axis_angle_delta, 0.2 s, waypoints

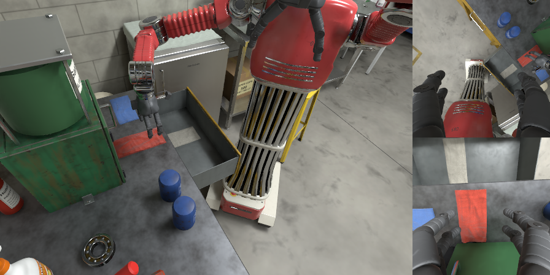R 446 -465 972, -1 0 -100, 72 69 0, 87, tips 18 -54 147, 18 49 147, -18 49 147, -18 -49 147. L 465 -76 1390, 0 0 -100, 0 -100 0, 126, tips 18 74 147, 18 -74 147, -18 -74 147, -18 74 147. Camera 1027 -123 1654, -65 -13 -75, -27 96 7

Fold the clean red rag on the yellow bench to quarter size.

right position: 0.5 -0.4 -0.4; rotation: -0.62 -0.79 0.02 0.1; gripper: 7.0; thumb: 0.0 0.8 0.0; index: 0.0 -1.1 0.0; middle: 0.0 -1.1 0.0; ring: 0.0 1.1 0.0
left position: 0.0 0.0 0.0
